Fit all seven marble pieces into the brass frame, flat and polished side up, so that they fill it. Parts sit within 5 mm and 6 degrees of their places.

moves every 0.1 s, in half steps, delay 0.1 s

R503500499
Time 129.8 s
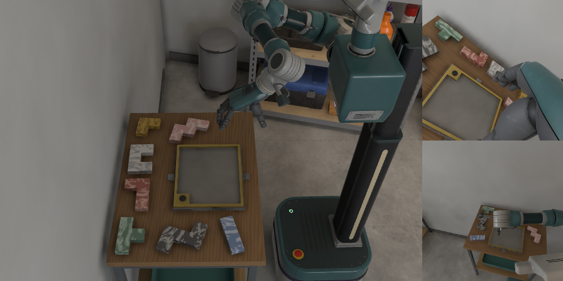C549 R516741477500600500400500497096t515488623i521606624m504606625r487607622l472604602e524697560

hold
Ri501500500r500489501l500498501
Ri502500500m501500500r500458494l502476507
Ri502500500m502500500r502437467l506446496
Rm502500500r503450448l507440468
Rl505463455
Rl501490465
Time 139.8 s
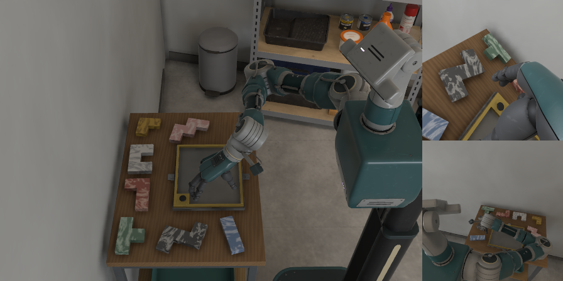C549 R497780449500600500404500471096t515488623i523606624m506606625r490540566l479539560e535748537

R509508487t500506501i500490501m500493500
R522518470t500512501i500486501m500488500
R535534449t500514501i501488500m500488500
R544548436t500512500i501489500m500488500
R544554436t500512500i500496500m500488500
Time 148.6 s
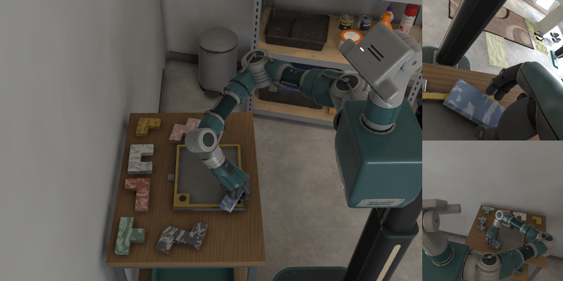C549 R513804465501600500588499452044t515518625i524576626m506576625r490540566l479539560e533740539

Rt500504500i500494500m500495500
Rt500505500i500494500m500495500
Rt500504499i500498499m500498499
Rt500511497i499496498m500496498r500500498l500501498
Rt501518495i499492498m500493497r500500497l501500497
Rt501519495i499491498m500492497r500500497l501500497
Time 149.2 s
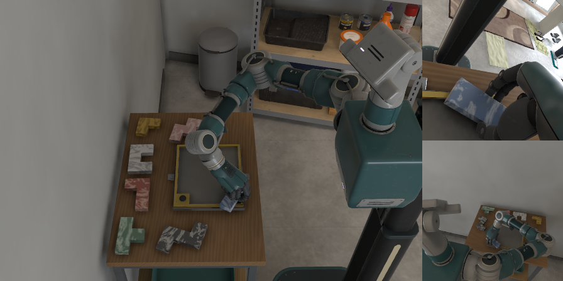C549 R513805465501600500588499452035t515522624i524571625m506571625r490540565l479539559e533741538

Ri499490498m500491497r500500497l501501497
Rr500500497l501501497
Rr500500497
Rt502518496r500501497l500500498
R502488501500498500500
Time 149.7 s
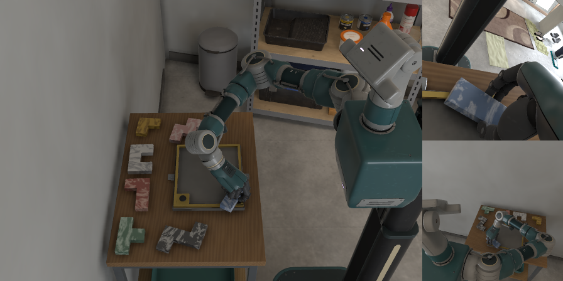C549 R513805465501600500588499452034t515522624i524571625m507571625r490540560l479540554e533741538

R501470503500494500500r500501497l500500498
R500466511499478502500
R499476525501454503500
R499490532502442501500r499501499l500501499
R499500530502444501500
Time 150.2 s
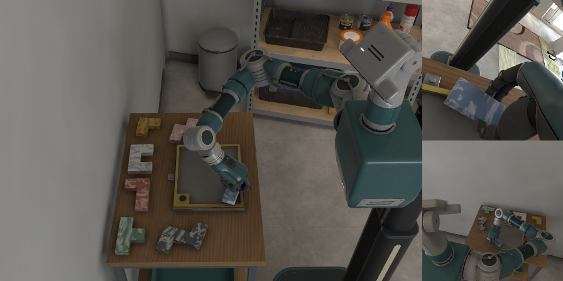C549 R512799469500600500597500474034t515522624i524571625m507571625r490541557l479540552e532738538

R500510523502458501500
R500518511502476501500e492500493
R501518503502490501500e495500496
R502508501
R503500499500500500500
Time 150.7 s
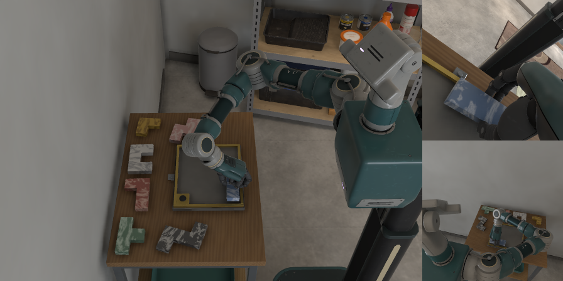C549 R512803474500600500600500501034t515522624i524571625m507571625r490542556l478541551e529738535

hold
hold
R503502499501500498500
R503508497501498496500
R503510497
R503510499
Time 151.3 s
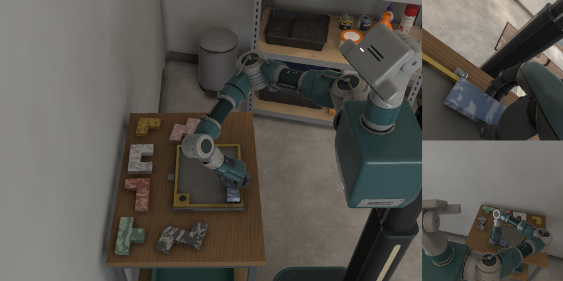C549 R512804474501600501600499501034t515522624i524571625m507571625r490542556l478541551e529739535

R503506499
R503502497
R505500493
R507498492
R507498494
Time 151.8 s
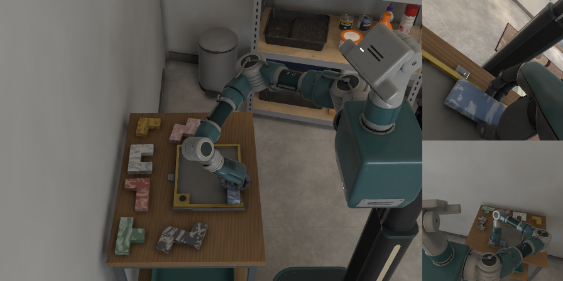C549 R512806473502600501600498502034t515522624i524571625m507571625r490542556l478541551e529740534

R503502497t502514497i499493499m499493498r500501499l500501500
Rt500505499i500498499m500498499r500501500
Rt499500500i500501500m500501500r500499500l500499500
Rt500499500i500502500m500502500r500499500l500499500
Rt500499500i500503501m500503501
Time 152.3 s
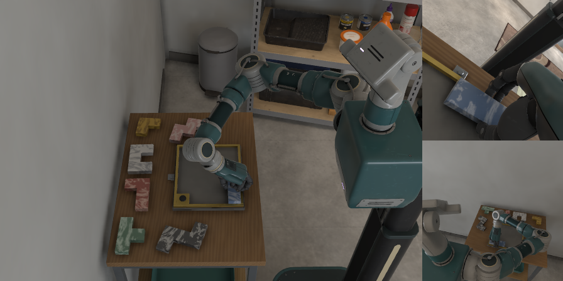C549 R513806473502600501600498502036t516521624i524571625m507571625r490542556l478541551e529740534

Rt500499499i500504500m500503500
Rt500496499i500507500m500506500r500500501l501500501
Rt500496500i500507500m500507500r500499504l501498503
Rm500506501r500501505l501499505
Ri500501501m500503501r500499506
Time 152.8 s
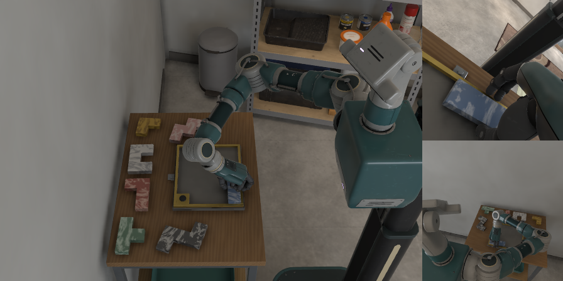C549 R513806473502600501600498502046t515517624i524578625m507577625r490541558l478540552e529740534

Ri500499500m500499500l500500502
Rr500498503l500500502
Rr500500502
Rr500500502l501500502
hold
R501494498l500500502
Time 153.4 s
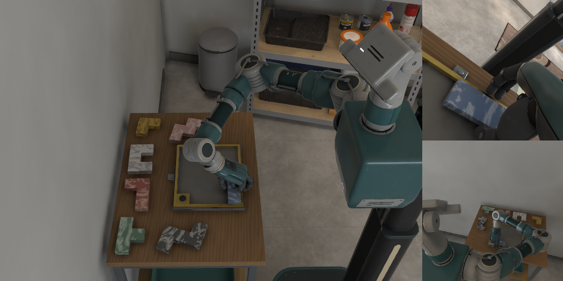C549 R513806473502600501600498502048t515515624i524578625m507579625r490540565l479539558e529740534

R501472498500502500500l500500501
R495452502500508500500t500497500i500503500m500503500
R470456512500536500500t500492500i500509500m500509500
R443470521500566500500t500487500i500514500m500513500
R429482528502580501500e523482528
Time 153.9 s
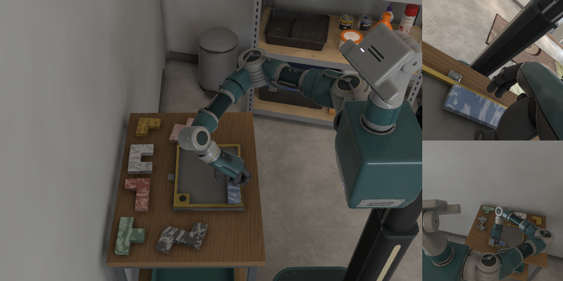C549 R508798475502600500599498483059t515510624i524584625m507584625r490540566l478539559e530737537

R428490530502582501500
R429492528501582503500
R430494527499580502500
R428494526499580502500
R427496528502582501500e521490519
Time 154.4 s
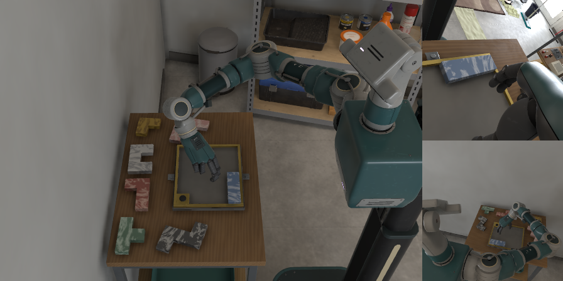C549 R488795483502600500559499419076t515502624i524592625m507592625r490540566l478539559e536735543

R429498528502582501500
R429498528501582503500
R429500528501582503500
R429500528501582503500
R430500527501582503500e508490507
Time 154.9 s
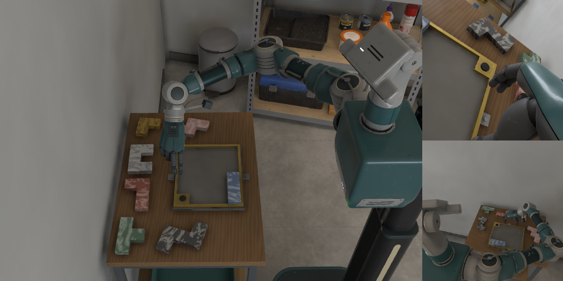C549 R468795492502600501485501401076t515502624i524592625m507592625r490540566l478539559e541733547

R430502525501582503500e501490503
R428502526501582503500e494490498
R428504526499582502500e486490492
R430506527499582502500
R433508524501580503500
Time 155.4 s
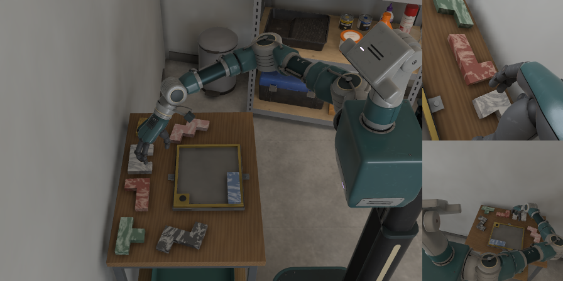C549 R447796500502600499420501441076t515502624i524592625m507592625r490540566l478539559e540730547

R438508521501574503500
R446512518502562501500
R462516511502544501500
R477520504504526501500
R493514502504512501500
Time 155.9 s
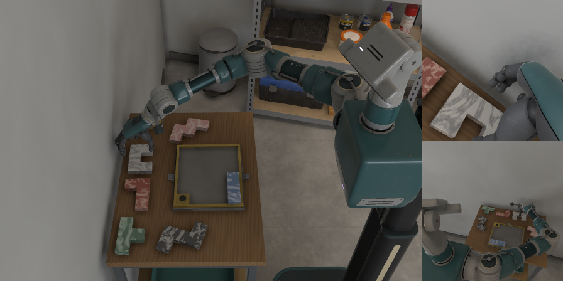C549 R433800506501600499400501493076t515502624i524592625m507592625r490540566l478539559e532731540

R501504498
hold
hold
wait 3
R504498495
hold
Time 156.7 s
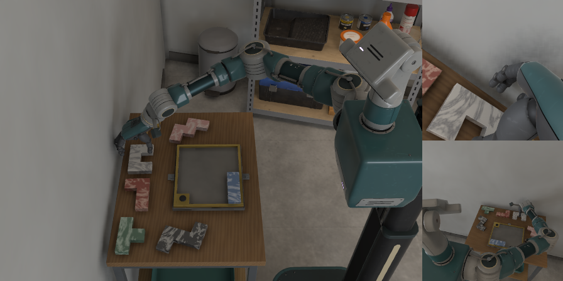C549 R432801506500600500400500496076t515502624i524592625m507592625r490540566l478539559e531732539

hold
hold
R504520501
R506542507
R505546504
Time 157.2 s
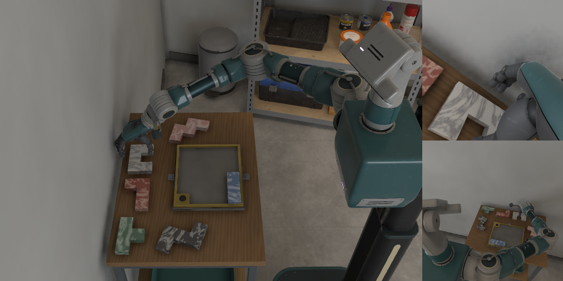C549 R433804506501600500400501496076t515502624i524592625m507592625r490540566l478539559e531732539

R503536499
R503520497e492504493
hold
R503498499502500501500
R503498499t500504500i500496500m500497500
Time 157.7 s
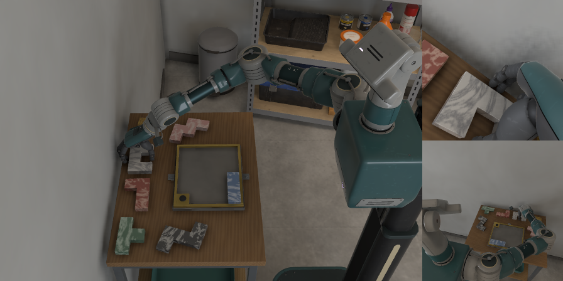C549 R433811507501600500400501496076t515502624i524592625m507592625r490540566l478539559e530735538

Rt500510500i500490500m500491500
Rt500513500i500487500m500488500
Rt500512500i500487500m500488500
Rt499500500i500499500m500501500
Rt500502500i499500500m500501500r500501499l501500499
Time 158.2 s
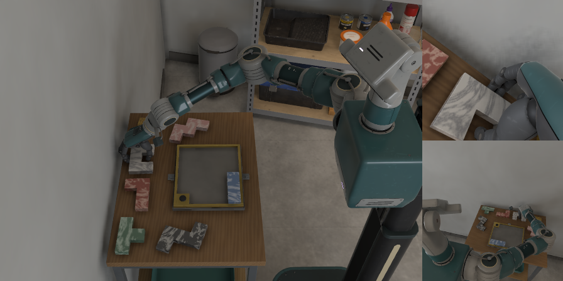C549 R433811507500600501400501496049t515515624i524579625m507580625r490540566l478539559e530735538

Rt500509499i499497500m499498499r500500497l501500497
Rt501520497i499489499m499489498r500500497
Rr500500497l501500497
Rt501513497i500488498m500490498r500500497l500500498
Rt501510498i500490499m500492499l500500498
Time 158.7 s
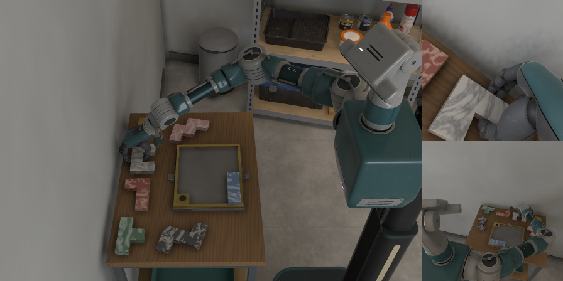C549 R433811507501600501400501496035t515526623i523575625m506576624r490540562l479539556e530735538

Rt501511498m500492499r500500497l500500498
Rt501512497i499491499l500501498
Rt501513497r500501497l500501498
Rl500501498
hold
Rr500501499l500501499
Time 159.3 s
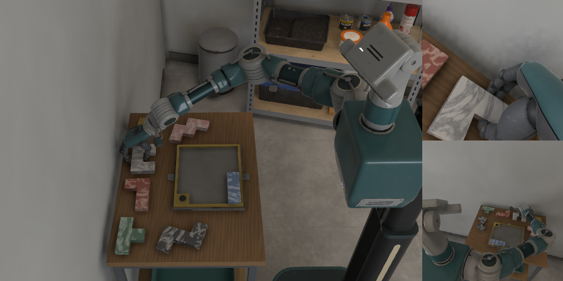C549 R433811507500600501400501496034t515525623i524574625m506574625r490540557l478541552e530735538

hold
hold
Rr499502499
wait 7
R503472499
R505444498500496500500
R514422491499480502500t502517496i499489498m500491498
R531418482500462500500
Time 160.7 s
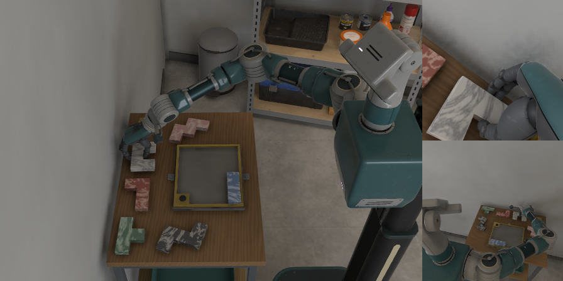C549 R433806507501600501400501494034t515525624i524574625m506574625r490543556l478542551e531733539

R544436474500442500500
R553462469500428500500
R555480468500420500500
R555484468498418499500
R555486468498420499500
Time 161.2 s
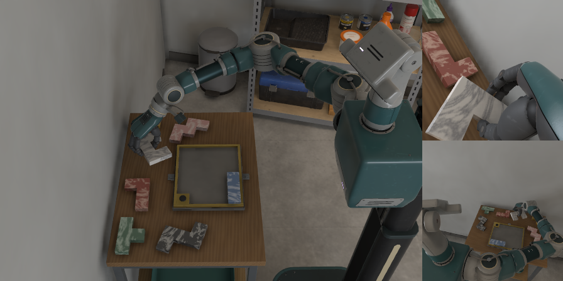C549 R444793501500600501418501443034t516524624i524573625m506573625r490543556l478542551e538729546

R556488466500420500500e492508493
R556490466500420500500e483504487
R558494467500420500500e479506483
R558496467499418497500
R558498467501418498500
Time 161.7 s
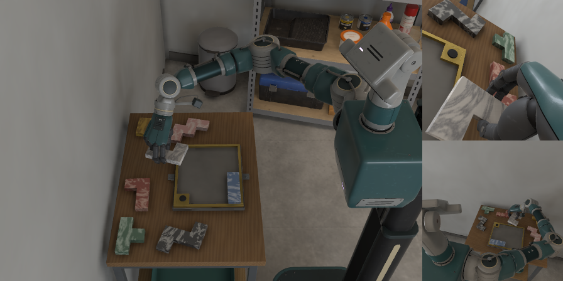C549 R459791493500600501479501402034t516524624i524573625m506573625r490543556l478542551e537731545

R556498466500420500500
R557500468501420498500
R557502468501420498500e467504468
R558504467501420498500e469500469
R558506467501420498500e471500470
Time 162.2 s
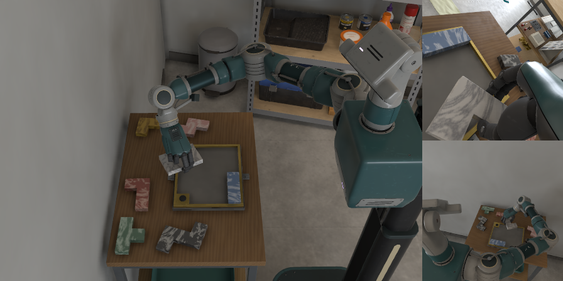C549 R474791485500600500552501414034t516524624i524573625m506573625r490543556l478542551e530733538

R558510467501420498500e475502471
R557512468502420501500
R555516468502422501500
R551526473501430498500
R541534477501442498500
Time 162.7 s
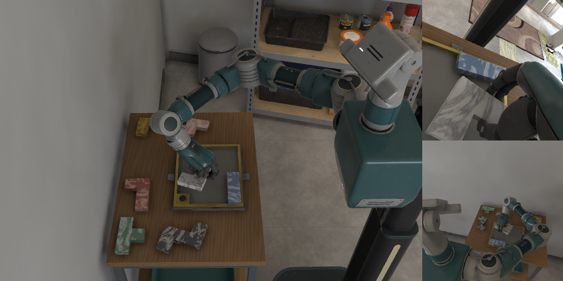C549 R489794476499600500596501473034t516524624i524573625m506573625r490543556l478542551e524734531

R525536486500466500500
R509532493e495510490
R503520497
hold
hold
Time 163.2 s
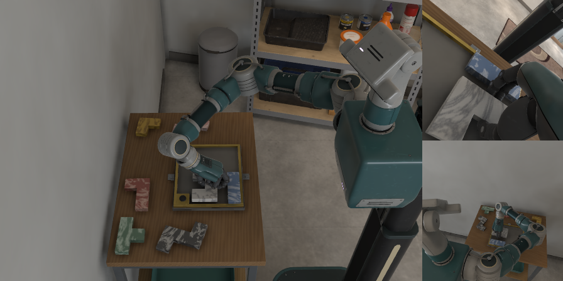C549 R494803473500600500600500500034t516524624i524573625m506573625r490543556l478542551e522738527

hold
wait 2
R502496501
hold
hold
R501496498
